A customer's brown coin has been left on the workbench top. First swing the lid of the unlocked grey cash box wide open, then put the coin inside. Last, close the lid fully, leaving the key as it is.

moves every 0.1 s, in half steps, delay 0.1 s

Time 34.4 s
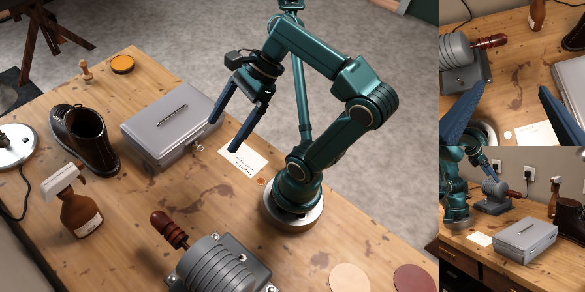C554 R498644360453582467455509589080

hold
R495516522510500500500
R489542558525502504496
R481564587539502506500
R480574599546500506500
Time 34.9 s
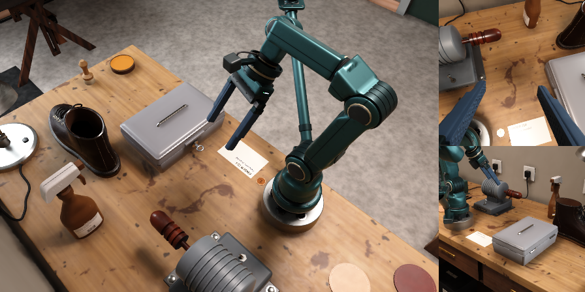C554 R497647365452584474455502589076

R478572595546498506500
R477570589545496505497
R478568582543494504500
R477566577543494504500
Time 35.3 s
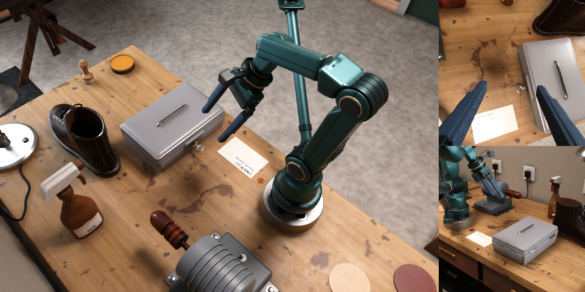C554 R493660380449586495454478586073

R476564568543492501500
R474560561541492500500
R473560556540490498500
R473558550538488497497
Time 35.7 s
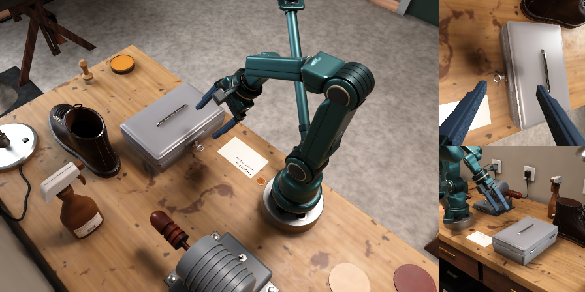C554 R488671393448584514450456575073

R471558543538486494500
R470556535536482493500
R476544524528486494500
R486524514518490497500
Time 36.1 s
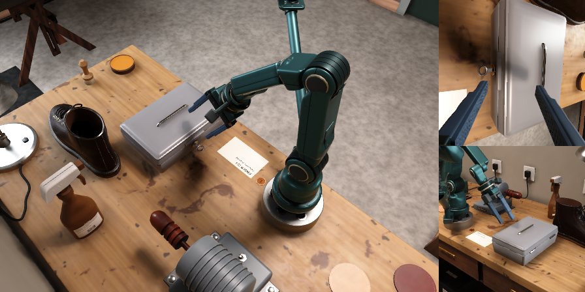C554 R484680399449582526443445561070

hold
R499502502
hold
hold
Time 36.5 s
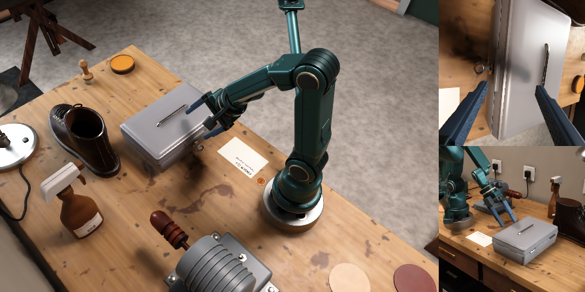C554 R482682400449581529441443557070

hold
R487520510498502496500
R477538520495502493500
R473544522496502492500
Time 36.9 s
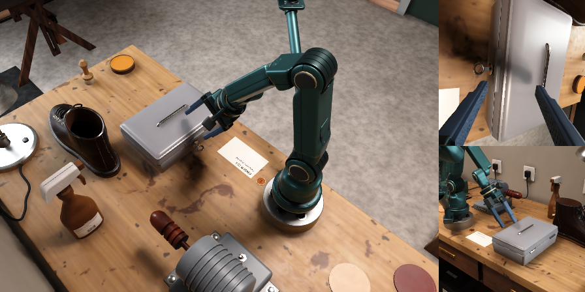C554 R482684400450582529440444557070

R481534518497502495500
R490520510
hold
hold
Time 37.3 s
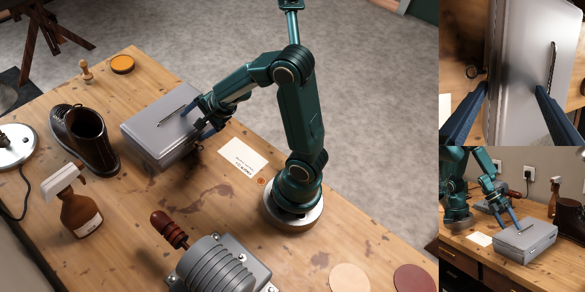C554 R478689403453584528439446558070

hold
hold
R500492500500500500500
R500480500500500503500
R500460500502498507500
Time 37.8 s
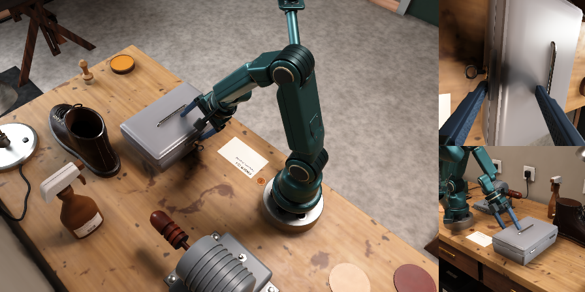C554 R478688403452583528439446558071

R499444502504498511500
R492424507509498515500
R488408511511498519500
R479394519514496521500
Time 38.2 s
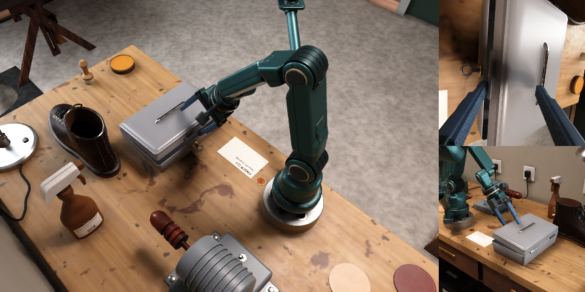C554 R478681403448581529442442557071

R470390528517496521486
R462402538516498518500
R453420547516500515479
R445438553513502513500
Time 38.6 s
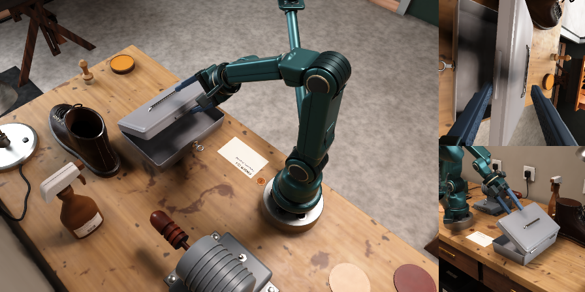C554 R474664407439572534447432551057

R438452558512502510493
R432458566512502510500
R427466572512502510500
R424476575512502510500
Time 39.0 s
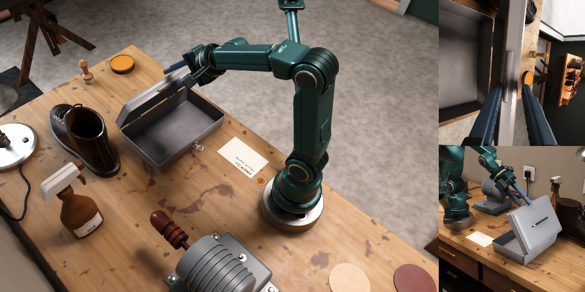C554 R464655417436566539452425546029

R426488574511502509500
R429500569509502507500
R433508564508502506500
R445512553
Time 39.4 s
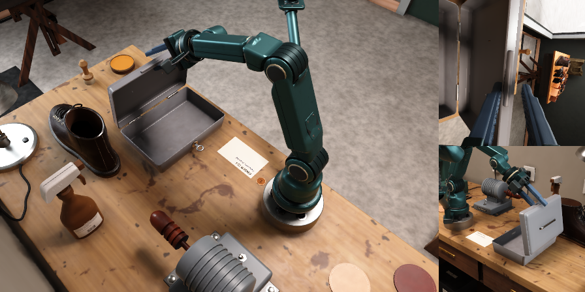C554 R452652429433560544456421542029

R456512542503502502500
R472502529500502500500
R483492518500502497500
hold
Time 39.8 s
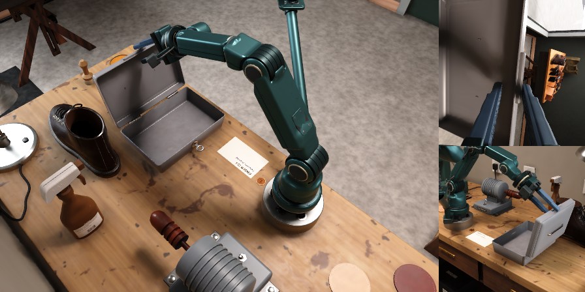C554 R444653437433558546458419541029

hold
hold
hold
R530468478495496496515
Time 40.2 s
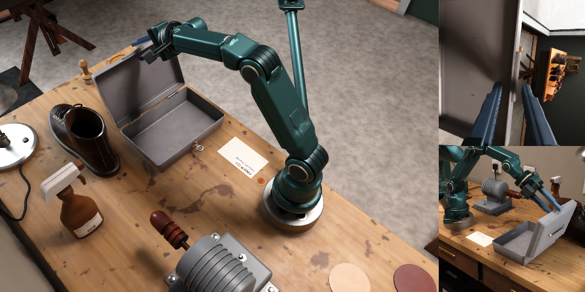C554 R443652438434559546457420541029

R563440456495490491500
R595442432489482481500
R610472417485476470500
R616510409481468459500
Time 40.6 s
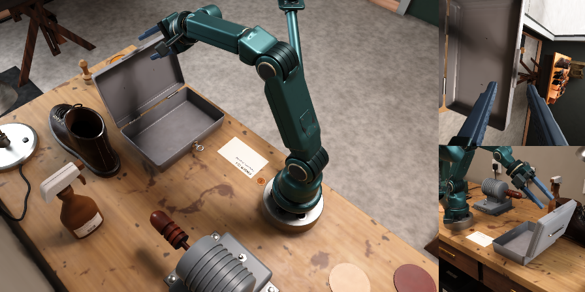C554 R453645431435565540450424541044

R616534406479464455500
R613550406478460454500
R613560406476456453500
R611564407475454454500
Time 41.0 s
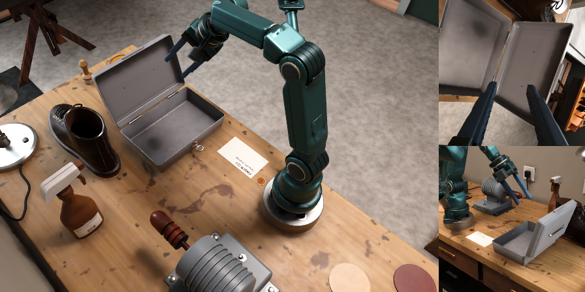C554 R472650416447582520426443536044

R609568408472452455500
R608572410471450456500
R608574410467448458500
R605578410466446460500
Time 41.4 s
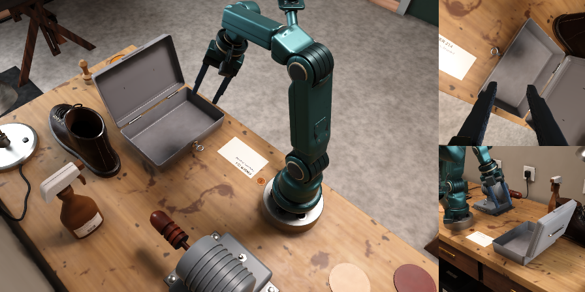C554 R490661401467594495407469519044

R604580412462446462500
R601582412460444463500
R599584415458444466500
R596588415458442469500
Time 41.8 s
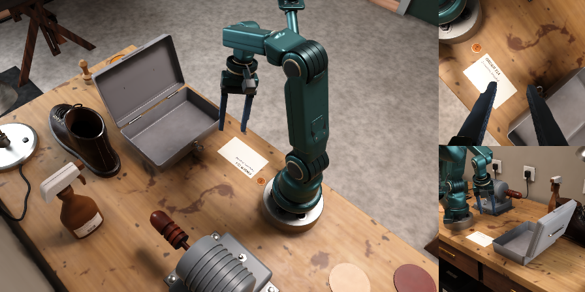C554 R507674386494594468401491493044

R591592419458442472500
R583592425461444479500
R571584434467450484500
R548558456478466493500
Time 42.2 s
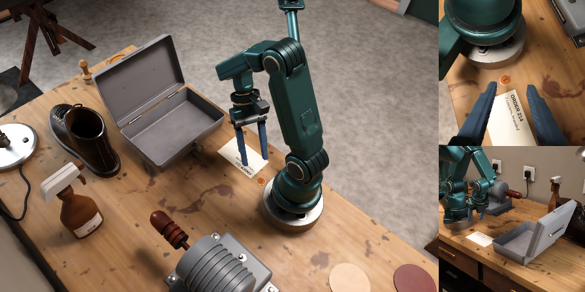C554 R522690373521583449408500462044

R525530479490482497500
hold
hold
R500500500
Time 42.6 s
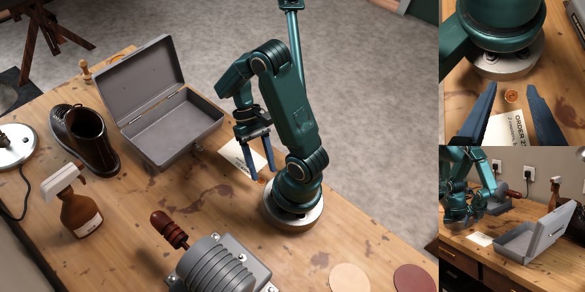C554 R527695369529579446413499451044

hold
R498508499
R497522498503500500500
R497534498504500501500
R497542498507500503500
R497538498
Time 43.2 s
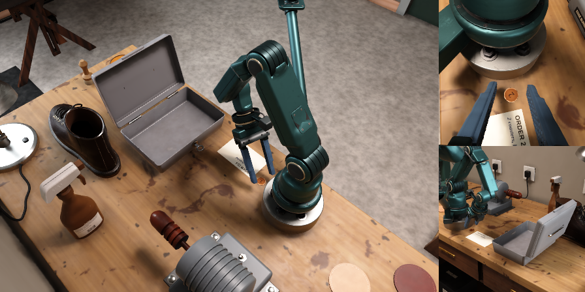C554 R526699368529580447413500451044

R497528498
R498516499503500500500
hold
hold
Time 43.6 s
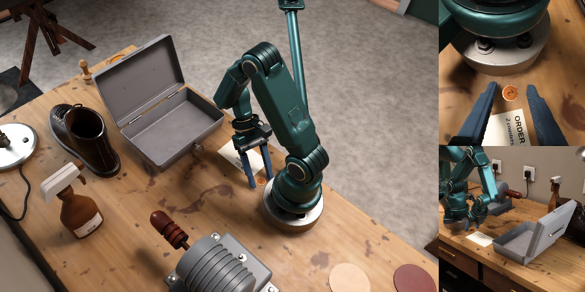C554 R526703368529581449413500451044

hold
R500502500500500500476
hold
hold
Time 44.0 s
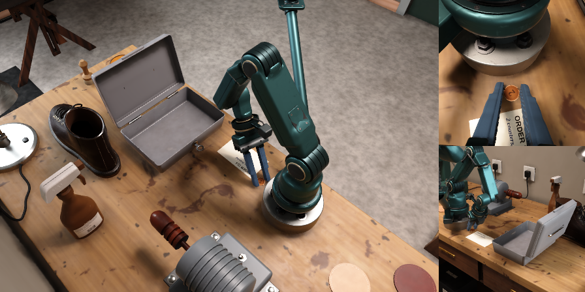C554 R526703368528581449413500451024

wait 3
R491476508503512500500
R481452518503526500500
R470434525504538501500
R465434528506544502500
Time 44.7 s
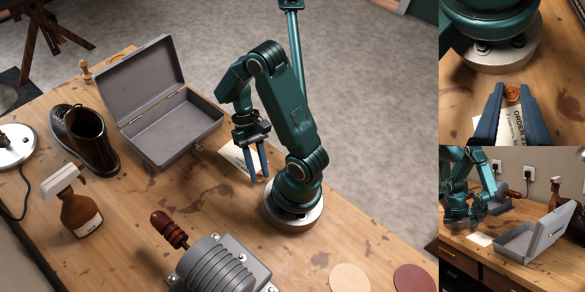C554 R524699370524582448409501459024

R461440530507546503500
R457446532508546506500
R455452533508546506500
R453458534508544509500
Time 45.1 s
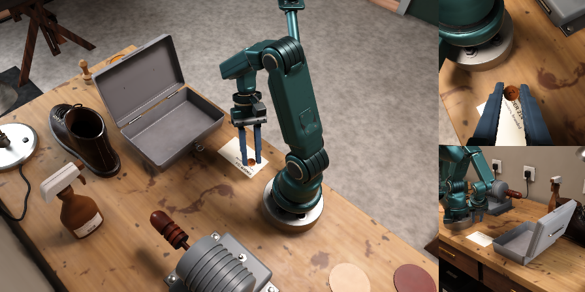C554 R517689375508585447401500484024

R450462534508544509500
R448466533507544511500
R446472536506546512500
R443476536506546512500
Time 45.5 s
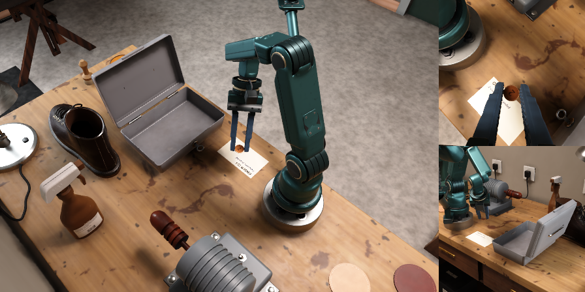C554 R508682381488587452401494512024

R442480538506546512500
R442482538503546512500
R442488538500546513500
R440492539498546512500
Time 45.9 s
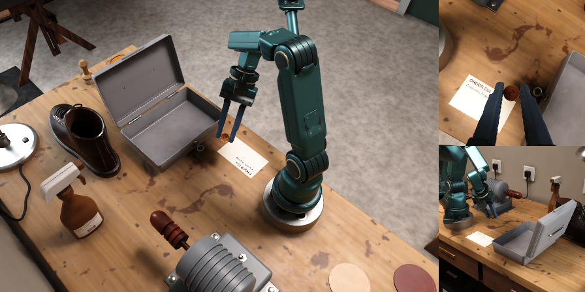C554 R498679387470586459408486538024

R439496538497546510500
R439500538497546510500
R440504537495546509500
R443508536493546509500
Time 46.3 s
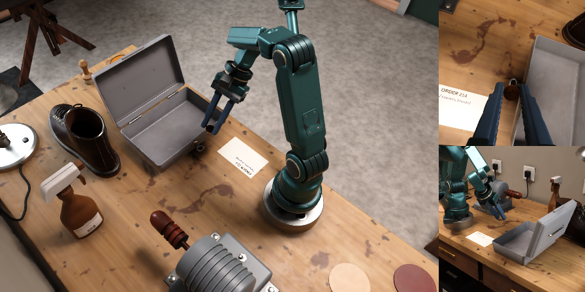C554 R489679393457584466421483558024

R444512535491546508500
R447518534491546508500
R448522533489546507500
R452526531489546504500
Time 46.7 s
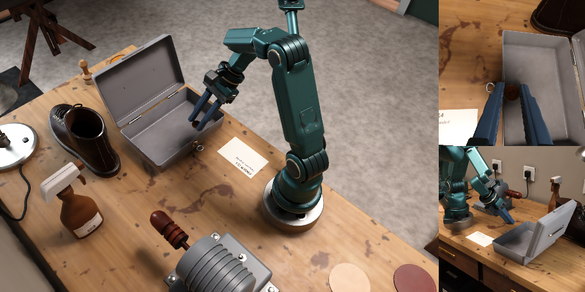C554 R480681399446580475439483578024

R453530529488546503500
R456534529488546503500
R459540526489544501500
R462544526487544500500
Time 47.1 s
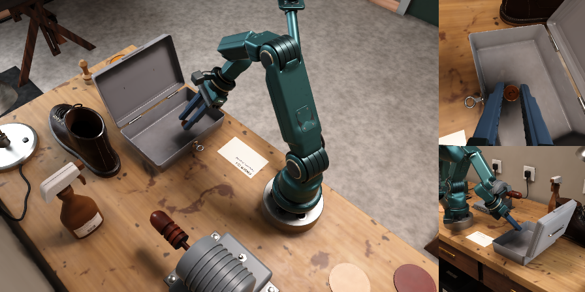C554 R472686404439578485463489592024

R466552524487544497500
R470556522488546496500
R479560517489542494500
R484560513492538491500
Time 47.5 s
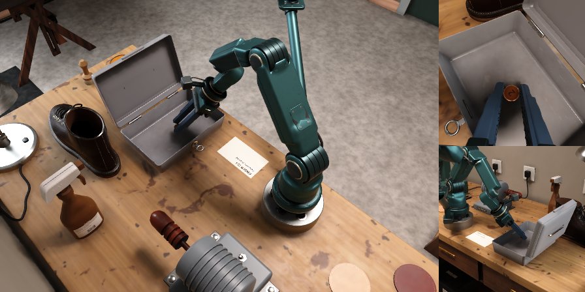C554 R466695408438578495487496599024

R491546508493526492500
R495528503497514495513
R499510502498504499500
R500504500
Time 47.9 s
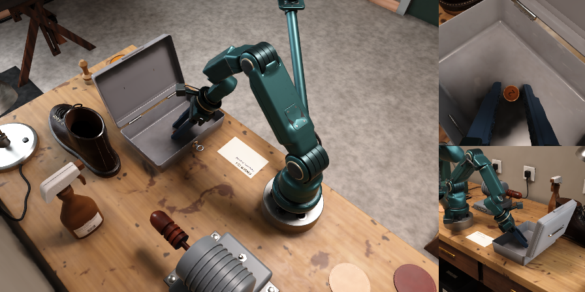C554 R465702409440580501502500600037

hold
hold
hold
R499454502514490501500
R496408505529478505500
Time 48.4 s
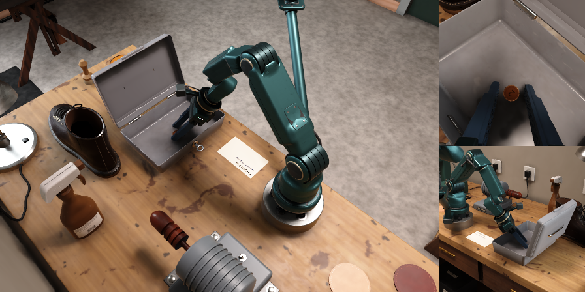C554 R465702409440580501501500600037

R491372511546468506500
R488364518557460505500
R483364525566460504500
R477366532570460502500
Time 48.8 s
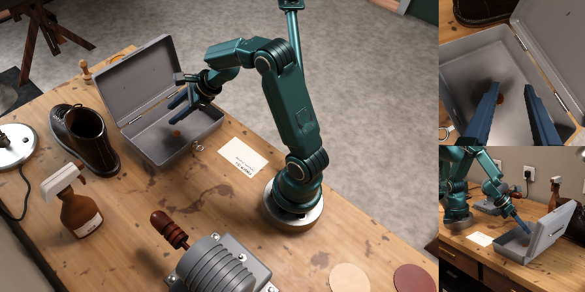C554 R463682411437577510484474595037

R470370537572462503500
R464372545572466503500
R452380554570472505500
R442392563569478504500
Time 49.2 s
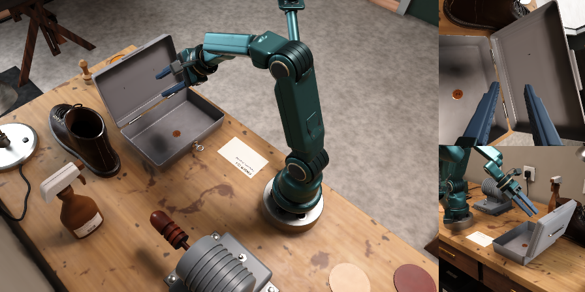C554 R457658419431567528465435567037

R425428571560484505500
R416468573552488503500
R423504564536494503500
R440526549522498502500
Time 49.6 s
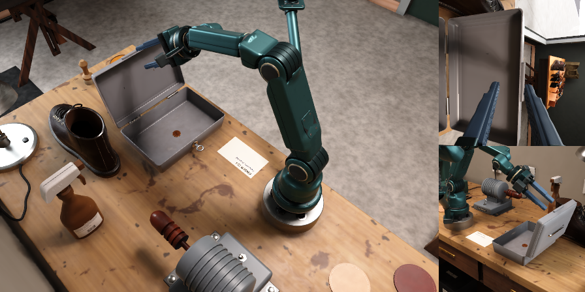C554 R445650430427555542461417541037

R466536529512502502500
R484536513507504501500
R498524503
hold
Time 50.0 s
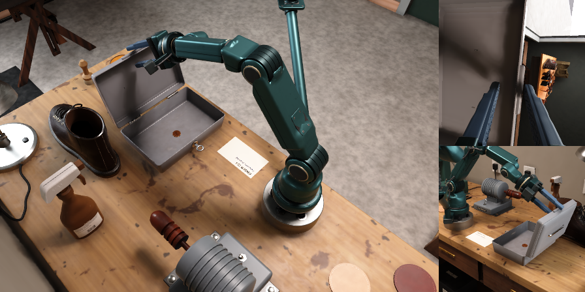C554 R440654434428552545462415537037

hold
hold
R510502490500502500500
R521498481502502501500
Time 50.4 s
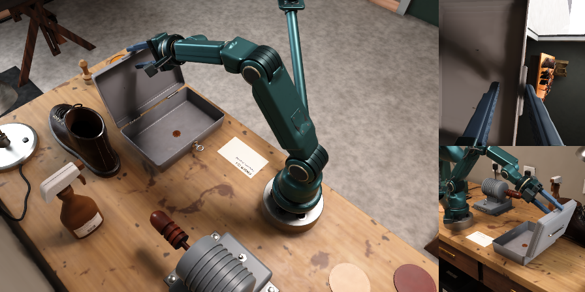C554 R440655434427551546463414536037

R539492464500500500500
R554488448497500498500
R569490432494498495500
R578494424492498494500
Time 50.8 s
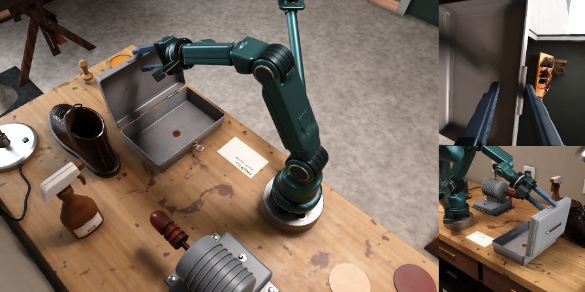C554 R446653428428550547463414536037

R582504420491496493500
R584512421489496491500
R576516427
R567518436491498495500
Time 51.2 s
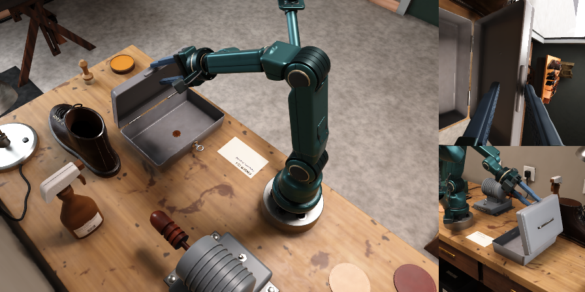C554 R460653415429555543459417539037

R557528445489498494500
R550542450488498490516
R544556458486500486500
R536566465484500482526
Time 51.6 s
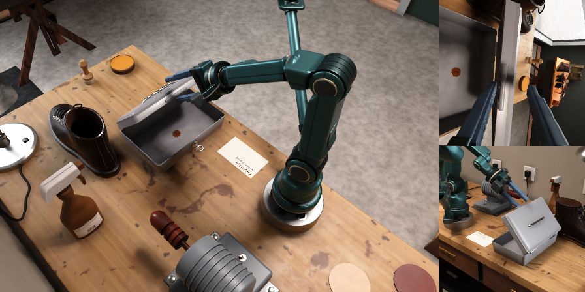C554 R469658406431561539456421543053

R526574474482502481500
R518580481482502478500
R514590486480502477500
R510592490482502475500
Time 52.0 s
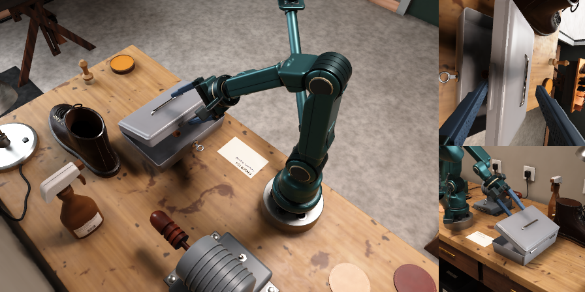C554 R474671401439572533448432551071

R508582493483502479500
R505564497488502483500
R504544498493502489500
R504528498495502493500
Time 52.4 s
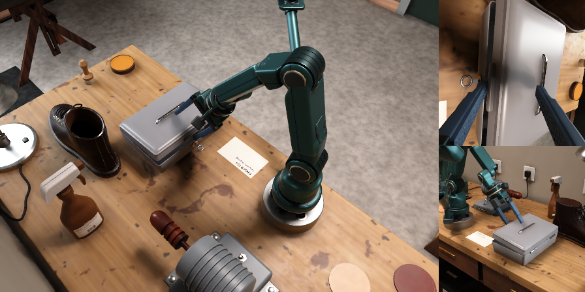C554 R475684400448581526441444557071

R505516497
R505506497
hold
hold
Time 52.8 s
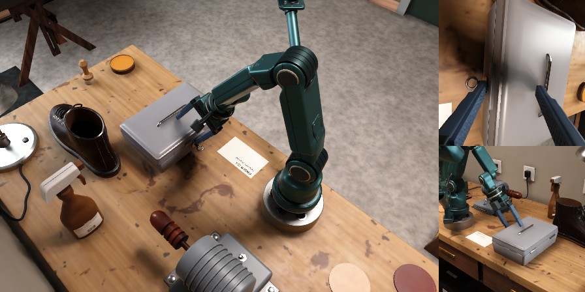C554 R476687399450583526440446559071

R501500498
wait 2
R521478483497498500500
R542456470495498503505
R555436460494498508500
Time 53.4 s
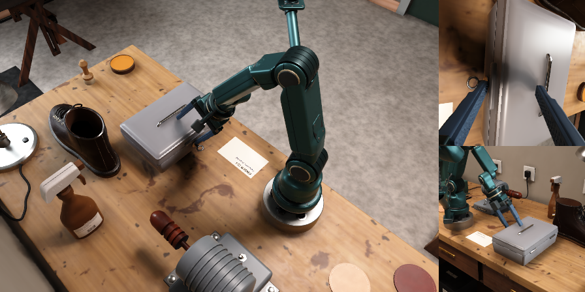C554 R477686399450583525440446559071

R557426461494498511510
R554420464497498513500
R549422467500496513500
R534444476501498511500
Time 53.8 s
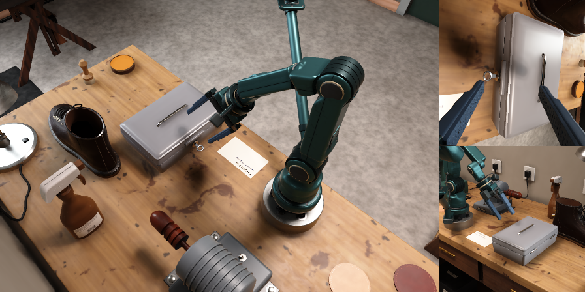C554 R486674392445581522442444560080

R517470488501498506500
hold
hold
hold
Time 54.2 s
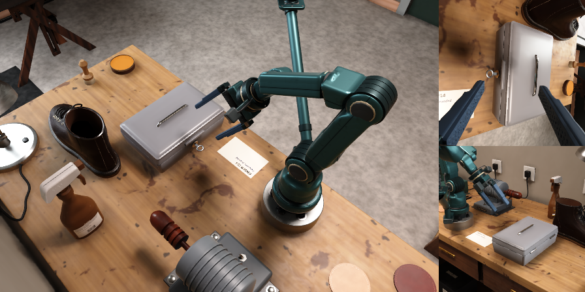C554 R490667389441578522444441558080

hold
hold
hold
hold
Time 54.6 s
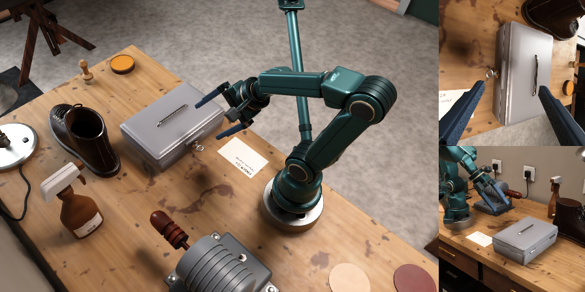C554 R490667389441578522444441559080

hold
hold
hold
